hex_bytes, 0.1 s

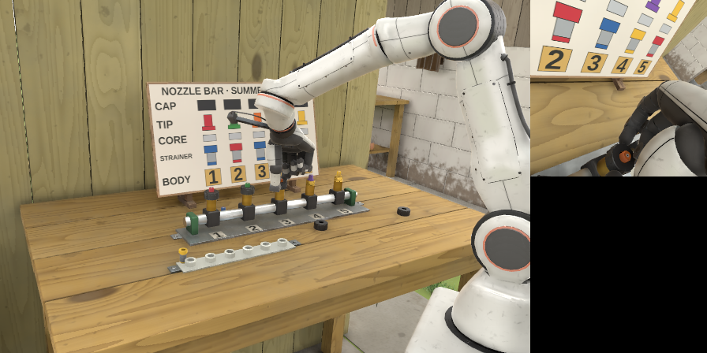R 62 380 1164, 2 100 2, 32 -2 95, 21, tips 23 37 154, 24 97 156, 9 61 104, -14 57 92, -31 55 83. Base. Camera 467, 1 29 96, 100 -5 0

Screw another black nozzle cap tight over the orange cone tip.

80A8027F880880E635D808008008008008008008008018148008008008097FD80F800800800
